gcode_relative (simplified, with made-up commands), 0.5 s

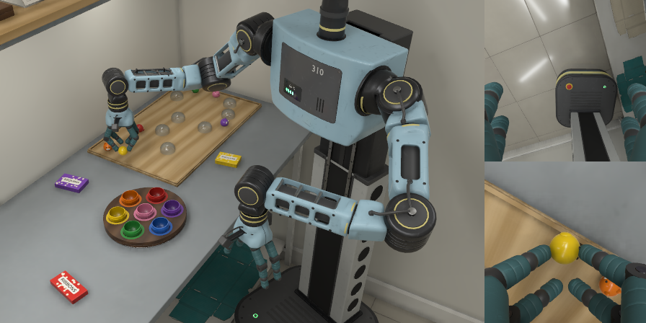R 362 -532 69, 0 0 -100, 79 -61 0, 23, tips 18 -20 131, 19 19 131, -19 11 129, -19 -10 129. L 411 150 135, 0 0 -100, 0 -100 0, 112, tips 19 66 131, 19 -66 131, -19 -66 131, -19 66 131. Base. Camera 986 787 1051, -52 -61 -59, -77 64 2

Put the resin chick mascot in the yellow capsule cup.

T1 G91 G1 X59.5 Y87.5 Z-0.6 A0.2 B0.4 C3.8 S8.3
T2 G91 G1 X0.2 Y0.3 Z-0.1
